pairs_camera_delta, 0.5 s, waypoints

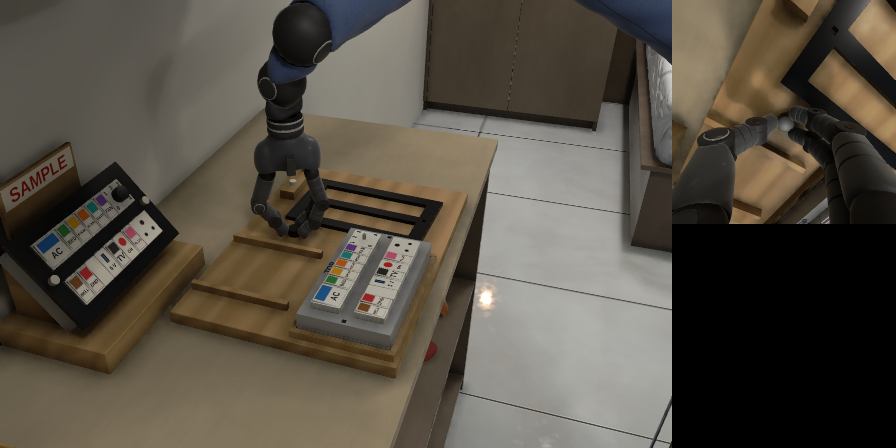R -77 -1 1219, 3 84 54, 98 -12 13, 13, tips 0 -19 176, 15 16 178, -15 17 178. Base. Camera 697, -1 -84 -54

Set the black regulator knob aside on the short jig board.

position x=+0 y=+0 z=+0 grip=+10 thumb thumb_x=+0 thumb_y=-6 thumb_z=+0 index index_x=+0 index_y=+5 index_z=+0 middle middle_x=+0 middle_y=+6 middle_z=+0 | base forward=+0 left=+0 turn_left=+0.0
